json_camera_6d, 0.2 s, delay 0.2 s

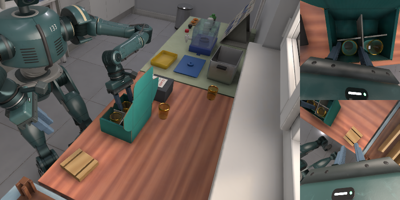R -302 76 686, 35 60 72, 35 63 -69, 28. L -106 14 1011, 22 87 43, -65 46 -60, 54. Base. Camera 733, 5 -77 -63
{"right": {"position": [-0.302, 0.076, 0.686], "rotation": [0.871, -0.492, -0.008, 0.350, 0.631, -0.693], "gripper": 0.028}, "left": {"position": [-0.106, 0.014, 1.011], "rotation": [0.727, 0.147, -0.671, -0.650, 0.464, -0.602], "gripper": 0.054}, "base": [0.000, 0.000, 0.000]}

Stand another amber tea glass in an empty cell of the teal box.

{"right": {"position": [-0.302, 0.076, 0.686], "rotation": [0.871, -0.492, -0.008, 0.350, 0.631, -0.693], "gripper": 0.028}, "left": {"position": [-0.069, -0.043, 1.004], "rotation": [0.728, 0.138, -0.671, -0.644, 0.473, -0.601], "gripper": 0.054}, "base": [0.000, 0.000, 0.000]}
